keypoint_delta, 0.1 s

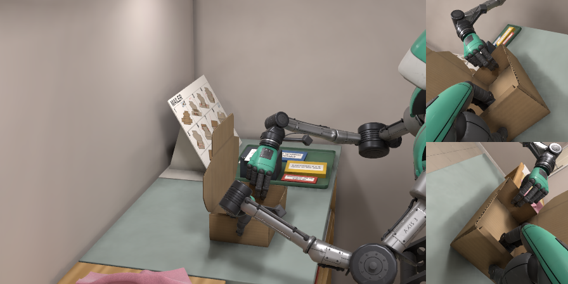R 133 692 1652, -20 98 -1, -25 -7 -97, 3, tips 16 41 121, 23 59 124, 7 59 123, -10 44 56, -22 42 51. L 65 693 1429, -11 93 34, -26 31 -92, 11, tips 16 -33 122, 23 -59 124, 6 -60 124, -10 -42 62, -21 -40 56. Base. Camera 736, 0 31 95, 100 1 0

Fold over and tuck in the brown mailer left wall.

R498501501498501495501501504t504528484i498485493m499488494r500499500l501499501 L498501501502497510497504490t501490498i500504499m500506498r500501498l500500500 B500500500
